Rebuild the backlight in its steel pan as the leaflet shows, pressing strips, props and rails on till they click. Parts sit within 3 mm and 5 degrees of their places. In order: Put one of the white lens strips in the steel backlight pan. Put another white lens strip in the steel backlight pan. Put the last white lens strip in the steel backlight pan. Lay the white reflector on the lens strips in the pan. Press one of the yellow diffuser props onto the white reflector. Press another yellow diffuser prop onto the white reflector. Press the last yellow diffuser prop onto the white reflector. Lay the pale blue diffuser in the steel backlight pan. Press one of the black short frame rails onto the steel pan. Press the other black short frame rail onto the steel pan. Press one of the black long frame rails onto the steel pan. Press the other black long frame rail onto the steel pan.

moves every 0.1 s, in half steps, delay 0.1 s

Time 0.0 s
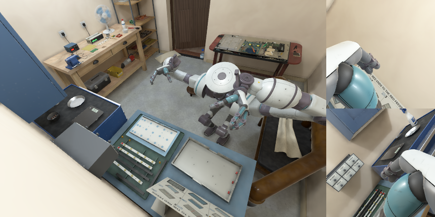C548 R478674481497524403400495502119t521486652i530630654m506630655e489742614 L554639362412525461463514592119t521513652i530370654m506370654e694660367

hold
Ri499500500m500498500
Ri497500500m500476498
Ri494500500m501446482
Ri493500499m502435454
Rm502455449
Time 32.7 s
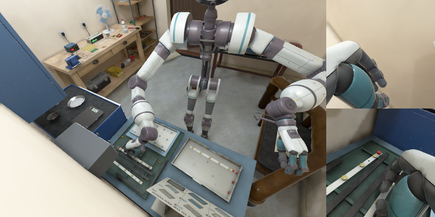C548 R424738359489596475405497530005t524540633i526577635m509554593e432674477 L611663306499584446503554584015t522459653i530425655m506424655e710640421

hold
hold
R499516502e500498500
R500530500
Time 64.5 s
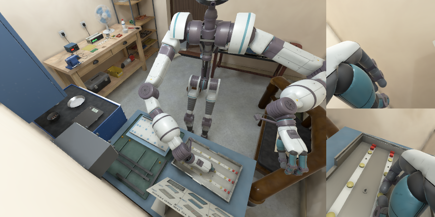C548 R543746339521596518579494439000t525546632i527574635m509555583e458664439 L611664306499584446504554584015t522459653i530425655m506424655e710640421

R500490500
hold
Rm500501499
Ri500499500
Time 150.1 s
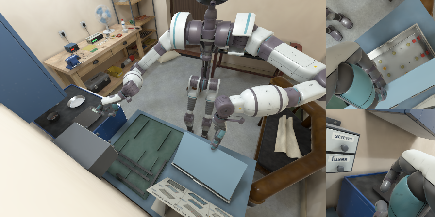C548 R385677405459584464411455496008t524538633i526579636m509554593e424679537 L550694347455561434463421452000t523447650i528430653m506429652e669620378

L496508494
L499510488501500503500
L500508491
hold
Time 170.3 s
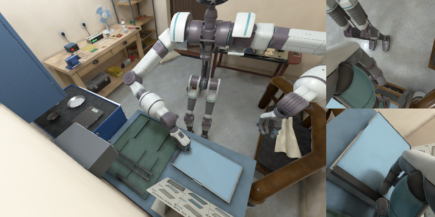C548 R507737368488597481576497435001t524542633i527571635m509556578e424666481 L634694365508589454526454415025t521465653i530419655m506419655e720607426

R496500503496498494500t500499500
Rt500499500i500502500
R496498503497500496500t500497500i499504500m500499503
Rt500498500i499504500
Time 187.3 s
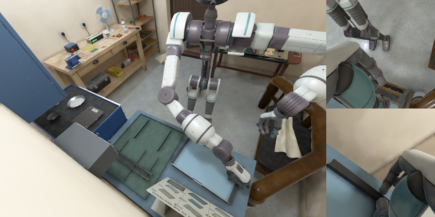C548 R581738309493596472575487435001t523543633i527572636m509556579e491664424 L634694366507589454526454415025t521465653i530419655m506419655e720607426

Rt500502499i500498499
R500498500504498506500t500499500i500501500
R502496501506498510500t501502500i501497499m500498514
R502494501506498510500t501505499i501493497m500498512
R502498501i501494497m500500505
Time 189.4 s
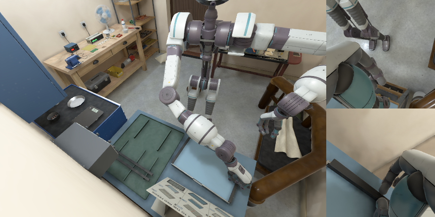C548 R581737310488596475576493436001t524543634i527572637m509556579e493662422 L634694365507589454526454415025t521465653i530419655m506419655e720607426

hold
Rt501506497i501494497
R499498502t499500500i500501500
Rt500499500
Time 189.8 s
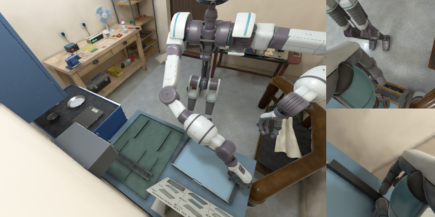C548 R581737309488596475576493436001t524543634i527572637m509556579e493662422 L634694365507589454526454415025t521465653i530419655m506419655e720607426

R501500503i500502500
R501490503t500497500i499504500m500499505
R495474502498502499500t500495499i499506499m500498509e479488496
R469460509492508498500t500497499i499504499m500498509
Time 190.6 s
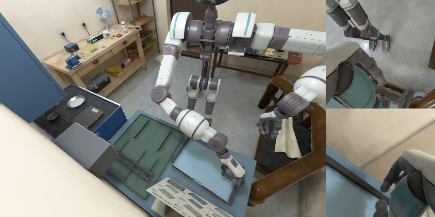C548 R565727314487592464566481427007t524538633i526578636m509554592e474667432 L633694365507589454526454415025t521465653i530419655m506419655e720607426

R384494533475528487500
R384496533478528486500m500500501e431568604
R385496531478526486500e440560604
R384498531481526484500e449556604
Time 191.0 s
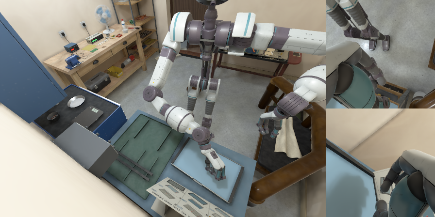C548 R543725320488587452549464421007t524538633i526578636m509554593e460681452 L634694365507589454526454415025t521465653i530419655m506419655e720607426

R383502532484526483500e457556606
R381502531485524481500e462550602
R383502532488524480500e467542600
R381502531490524479500e473534594
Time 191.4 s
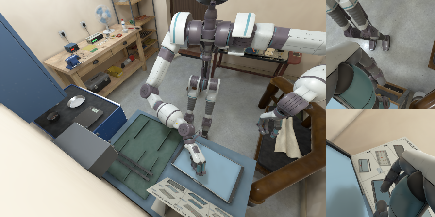C548 R520725326491584446530451418007t524538633i526578636m509554593e451690472 L634694365507589454526454415025t521465653i530419655m506419655e720607426

R382502530490524479500e475528588
R382508530493522478500
R382510530496522478500
R382506530498522477500
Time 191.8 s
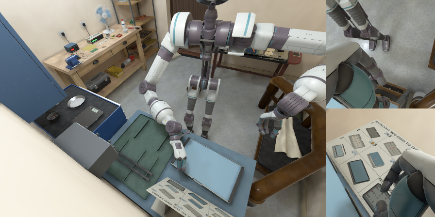C548 R496725332495582443509444418007t524538633i526578636m509554593e446694488 L634694365507589454526454415025t521465653i530419655m506419655e720607426

R382508530501522476500
R382510530503522477500e470494554
R383510528505522478500e467486546
R384510526509524478500e467480539
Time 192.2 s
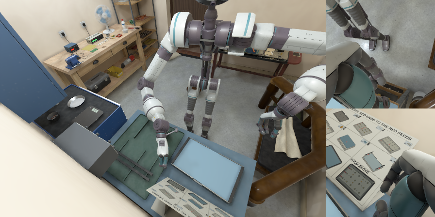C548 R473727338501584445487446417007t524538633i526578636m509554593e440693500 L634694365507589454526454415025t521465653i530419655m506419655e720607426

R384510526511524479500e465476534
R385512527514524478500e461472527
R384514529515524479500e460468522
R384512526517524480500e459462515
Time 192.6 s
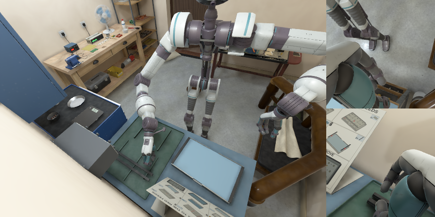C548 R450729344506587452466456417007t524538633i526578636m509554593e432687505 L634694365507589454526454415025t521465653i530419655m506419655e720607426

R382512525521526481500e461458507
R384514524522526482500e462458499
R390518523524526483500e468460493
R410528519522522487500
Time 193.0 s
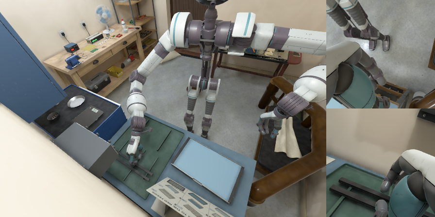C548 R428733350511592463447474419007t524538633i526578636m509554593e425679506 L634694366508589454526454415025t521465653i530419655m506419655e720607426

R433532513518516491500
R464528509
hold
hold
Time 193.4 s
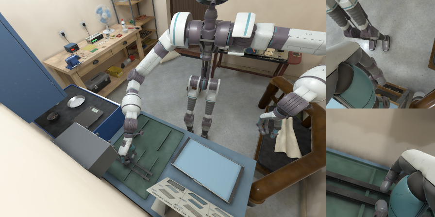C548 R419738352513594470440483422007t524538633i526578636m509554593e424677504 L633694365508589454526454415025t521465653i530419655m506419655e720607426

hold
hold
R500514500
R500526500
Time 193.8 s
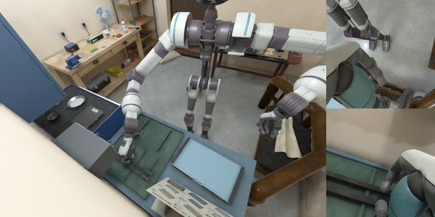C548 R419738352512595470440483422007t524538633i526578636m509554593e424677504 L634694365507589454526454415025t521465653i530419655m506419655e720607426

R500532500
R500522500
R498512499
R500504500
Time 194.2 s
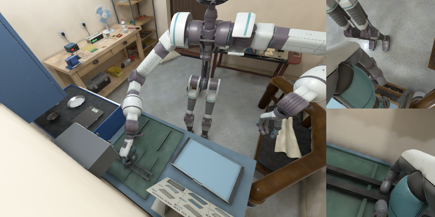C548 R419743352512595470440483422007t524538633i526578636m509554593e426679504 L634694365508589454526454415025t521465653i530419655m506419655e720607426

hold
Rt500502500i500498500
Rt501505500i501495500
Rt500505500i500495500
Ri501495500
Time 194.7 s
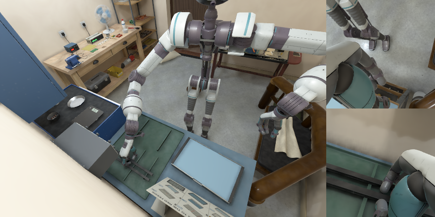C548 R419743352512595470440483422002t524542633i527575636m509554593e426679504 L634694365508589454526454415025t521465653i530419655m506419655e720607426

Rt500499499i500498499
Rt501503498i501495497m500500498
Rt501507496i501492495m500499496
Rt501509496
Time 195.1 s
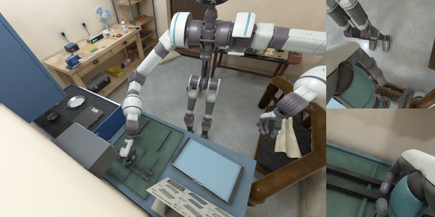C548 R419743352512595470440483422001t524542633i527572635m509554591e426679504 L634694365508589454526454415025t521465653i530419655m506419655e720607426

Rt501510496i502491496m500500496
R500494500m500500496
R500486500m500500496
R500474500m500500496
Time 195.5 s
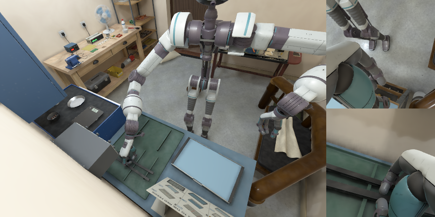C548 R419742352512595470440483422000t524542633i528572635m509554586e425679504 L634694365508589454526454415025t521465653i530419655m506419655e720607426

R500468500
R500476500m500500496
hold
hold
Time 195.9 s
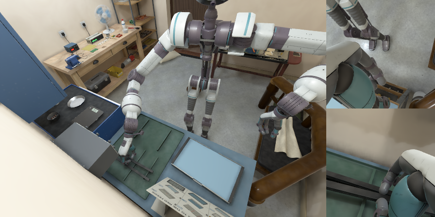C548 R419737352512595470440483422001t524542633i528572635m509554581e424678504 L634694366507589454526454415025t521465653i530419655m506419655e720607426

Rt502510495m500501498
hold
R523494503495502502500
R567482509487504507500e520530526
R605476515484504510500
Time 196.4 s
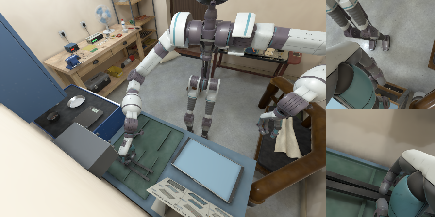C548 R421737352511594468440480423001t524542633i528572635m509555579e426680507 L633694365508589454526454415025t521465653i530419655m506419655e720607426

R620474516481504511500
R620480516481504511500
R621486514482504509500
R619486513485504508500e565560517
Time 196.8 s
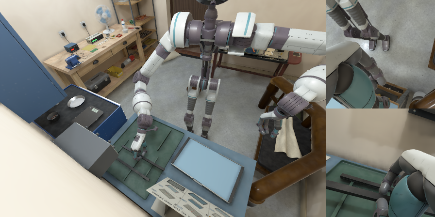C548 R444732355503590456440467428001t524542633i528572635m509555579e437692512 L634694366507589454526454415025t521465653i530419655m506419655e720607426

R619488513487504507500e566556511
R621490514487502507500e569554506
R622492512488502505500e574554504
R620492512491502504500e577550499
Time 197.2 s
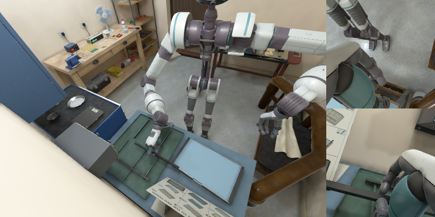C548 R467729357498585448440458432001t524542633i528572635m509555579e450703514 L633694365508589454526454415025t521465653i530419655m506419655e720607426

R620492512492504503500e579546495
R618494511494504504500e580542493
R618498511495504502500e580538489
R619496509e581534487
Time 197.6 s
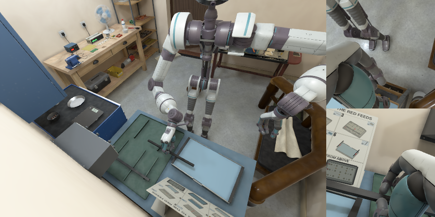C548 R490727359495583444439453436001t524542633i528572635m509555579e466712513 L634694365508589454526454415025t521465653i530419655m506419655e720607426

R618500511500502500500e581532485
R617498508500502500500e583528482
R617502508503504499500e584526480
R617502508504504497500e588522477
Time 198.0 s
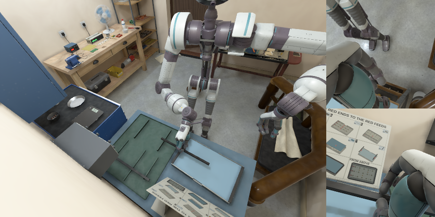C548 R514727361494582443438453438001t524542633i528572635m509555579e483717509 L634694365508589454526454415025t521465653i530419655m506419655e720607426

R617504508506504496500e588518477
R615504507506502496500e589514476
R615506507509502496500e591510475
R615510507512504495500e594508474
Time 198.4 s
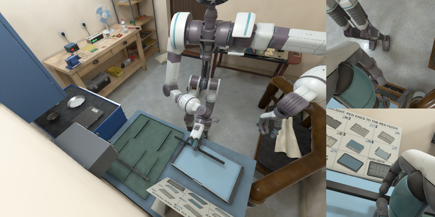C548 R537728362495584447435456437001t524542633i528572635m509555579e500721505 L634694365508589454526454415025t521465653i530419655m506419655e720607426

R614508504513504493500t503510495i501492496m500501500e596502470
R597520502513502493500e581500478
R568538503509502496500e552500490
R534542504
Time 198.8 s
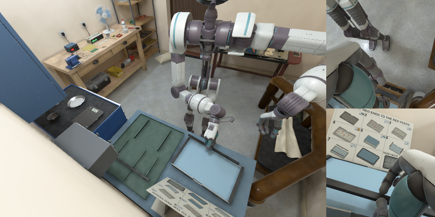C548 R558731363498589454432464436001t525542633i527572635m509556579e516721500 L634694365508589454526454415025t521465653i530419655m506419655e720607426

R513524502
hold
hold
hold
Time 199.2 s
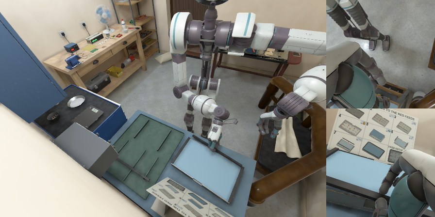C548 R561736363497589454432465436002t525542633i527572635m509556579e517721500 L633694365508589454526454415025t521465653i530419655m506419655e720607426

R500500500500496500500
R498500499499492502500
R497502501501492503500
R497502501500492504500
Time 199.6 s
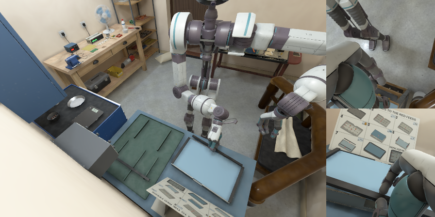C548 R561736363498589454434465434002t525542633i527572635m509556579e515721501 L634694365507589454526454415025t521465653i530419655m506419655e720607426

R499500502498492504500
R499500502498492504500
hold
R500502500500498500500
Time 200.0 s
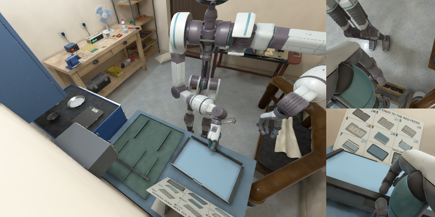C548 R561736363498589454439462431002t525542633i527572635m509556579e512721501 L634694365507589454526454415025t521465653i530419655m506419655e720607426

hold
hold
hold
R500504500497500501500
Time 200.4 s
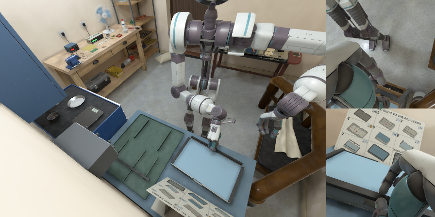C548 R561736363499589454439463430002t525542633i527572635m509556579e512721501 L634694365508589454526454415025t521465653i530419655m506419655e720607426

R500508500496500503500
R500512500
R500510500
R499508497501500498500
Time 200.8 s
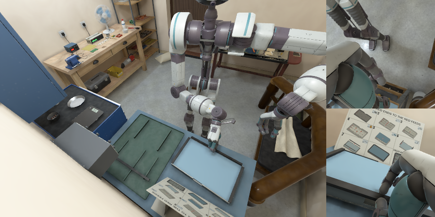C548 R561738363498588452439461431002t525542633i527572635m509556579e512721502 L634694365508589454526454415025t521465653i530419655m506419655e720607426

R496504494504500497500
R495502493510500494500
R495502493517500488500
R496504494522500482500e505496480
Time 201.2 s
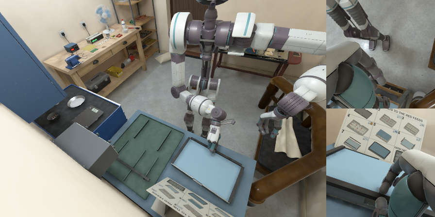C548 R560739363502591458438468429001t526543632i527573636m509556579e513721500 L634694366508589454526454415025t521465653i530419655m506419655e720607426

R496504494525500481500
R497504496517500488500
R499504497509500496500
hold
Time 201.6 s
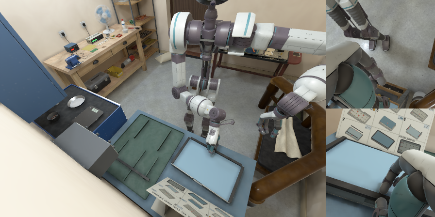C548 R560739363510594468435482426002t525542633i527573635m509556579e514720497 L633694365508589454526454415025t521465653i530419655m506419655e720607426

hold
R500502500t501508496i501494498
R500500500501500498500t500503499i500498499
R500498500507500495500t500499500i500501500
R498496499513502491500
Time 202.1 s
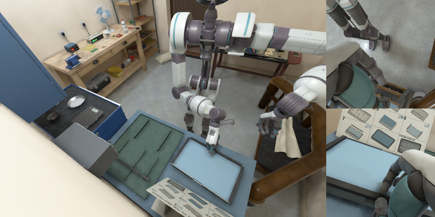C548 R560739363511595470435484425002t525542633i527573635m509556579e515720497 L634694365508589454526454415025t521465653i530419655m506419655e720607426

R498496499517504488500t500498500i500501500e494492472
R498496499515502488500t500498500i500502500e476490463
R498498499511502492500i500503500m500499504
R497500501t499499500i499503500m500499508
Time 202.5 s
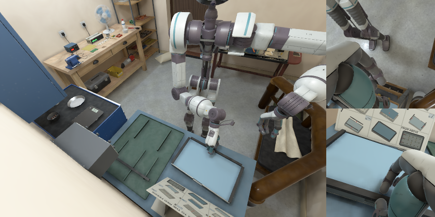C548 R560738363518596479433496426005t525540633i527575635m509555580e513719492 L634694365508589454526454415025t521465653i530419655m506419655e720607426

Rm500498509
R500498500t499503500i499498500m499500510
Rt499506500i500496500
Ri501496500
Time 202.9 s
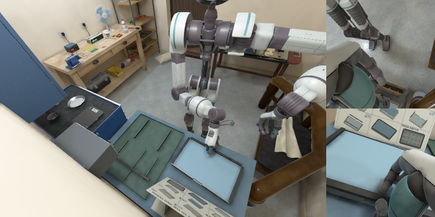C548 R560738363518596480433497426001t524542633i527575635m508554592e513719491 L634694366507589454526454415025t521465653i530419655m506419655e720607426

Ri501495500
Rt500500499i500499499
Rt501504497i501496497m500500497
Rt501508496i501493496m501499496
Rt501509496i501492496m501500496
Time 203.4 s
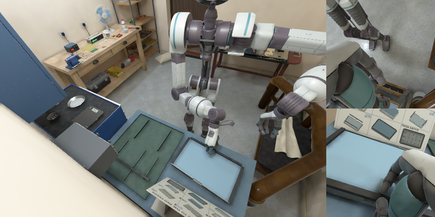C548 R560738363518596480433497426000t524543633i527573635m508554590e513719491 L634694365508589454526454415025t521465653i530419655m506419655e720607426

Ri501491496m500500496
Rt502510496m500500496
R500502500m500500496
R500510500m500500496
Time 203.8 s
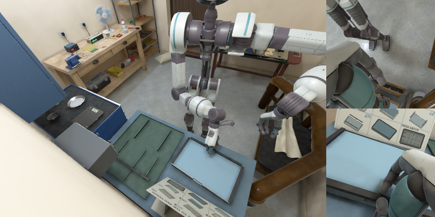C548 R560738363518596480433497426000t524543633i527573635m509554585e513719491 L634694365507589454526454415025t521465653i530419655m506419655e720607426

R500518500e493500501
R500526500m500500496
R500534500
hold
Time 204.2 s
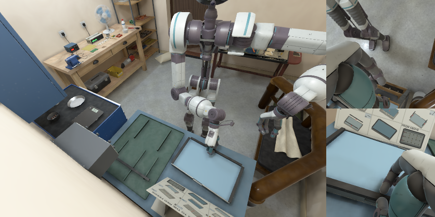C548 R560739363518596479433496426000t524543632i527574635m509554581e512719491 L633694366508589454526454415025t521465653i530419655m506419655e719607426

Rt501509497i502490496m500501498
R499516497
R498508499
R498498499
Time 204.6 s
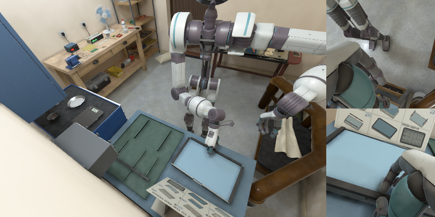C548 R560739363518596479433497426001t525543632i527574635m509555579e512719492 L634695366508589454525454415025t521465653i530419655m506419655e720607426

R498490499
hold
hold
R500494500
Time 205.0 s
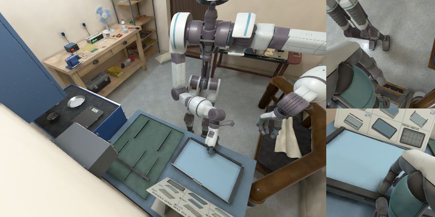C548 R560738363518596480433497426001t524543634i527573636m509555579e513719491 L634694365507589454526454415025t521465653i530419655m506419655e720607426

R500494500t501511495i501490495
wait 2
Rt501509496i501492496
Rt500503499i500497499
R500498500t500499500i500501500
R500498500
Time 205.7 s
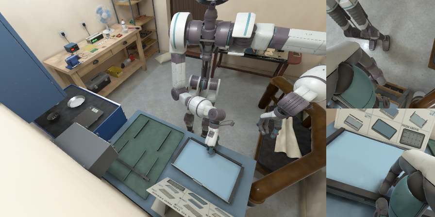C548 R560738363518596479433497426001t523543634i527572637m509555579e513719491 L634694365507589454526454415025t521465653i530419655m506419655e720607426

R499486502i500502500
R495470502498500499500t500498500i500502500m500500501
R467458499490502506500t500496499i499505499m500499507e473498500
R432462497482506513500m500500507e450500510
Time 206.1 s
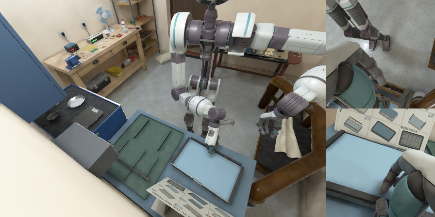C548 R560733363518596478433496426003t524541634i527574636m509555580e511719491 L634694365507589454526454415025t521465653i530419655m506419655e720607426

R403474493478508518500m500500507e430500523
R390486491476508517500m500500507e426502534
R384492490476506517500m500499506e421498536
R384494490478506516500m500500504e423496537
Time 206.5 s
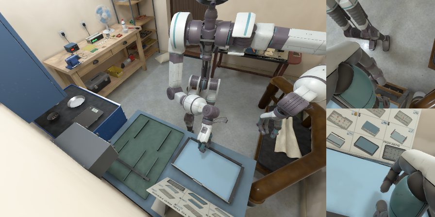C548 R540728361506593463431477432008t524538633i526578636m509554590e497718496 L633694365507589454526454415025t521465653i530419655m506419655e720607426

R383494488479506514500e423492533
R383496488482506513500e426488530
R380500488486504511500e426484530
R379498486489502508500e426482525
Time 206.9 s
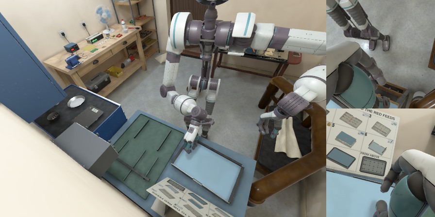C548 R516727358495587452432462438008t524538633i526578636m509554592e482716502 L634694365507589454526454415025t521465653i530419655m506419655e720607426

R379500486493500505500e426478523
R381502487495500504500i500499500e427476519
R380500484496500503500e427472515
R380502484e428468513
